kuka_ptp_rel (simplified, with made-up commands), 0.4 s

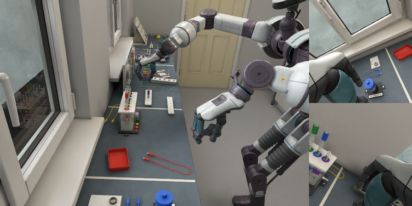R joints 120 39 -108 101 48 -62 75, 830 -123 188, 10 -6 -99, 99 2 10, 30, tips 21 33 153, 34 83 155, 9 84 155. L joints 107 105 -77 120 70 -65 42, 525 625 308, 0 1 -100, -93 -38 -1, 15, tips 22 -34 153, 23 -83 155, 9 -54 93. Torso joints 473. Base. Camera 643 1279 777, 8 -88 -48, -99 -11 4

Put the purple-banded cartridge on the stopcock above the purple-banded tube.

R: PTP_REL {A1 -2.88, A2 4.82, A3 -1.94, A4 2.13, A5 -5.27, A6 3.43, A7 1.19}
R: GRIP(30.3)
L: PTP_REL {A1 0.19, A2 0.06, A3 0.28, A4 0.04, A5 0.18, A6 -0.20, A7 -0.09}
L: GRIP(14.4)
SET_torso({t1 -1.8})
